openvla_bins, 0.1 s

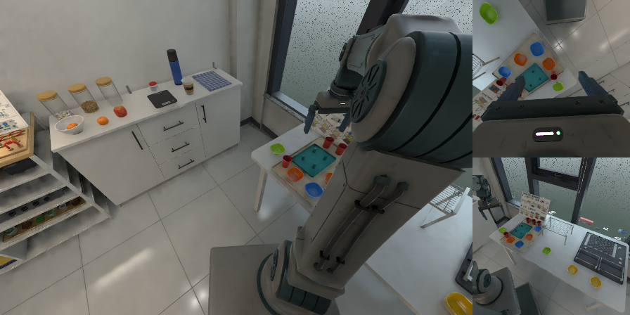R 292 -96 586, 0 66 75, -100 4 -4, 110. Base. Camera 791, 0 -66 -75

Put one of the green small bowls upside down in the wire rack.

128 128 128 128 128 128 255 126 128 115
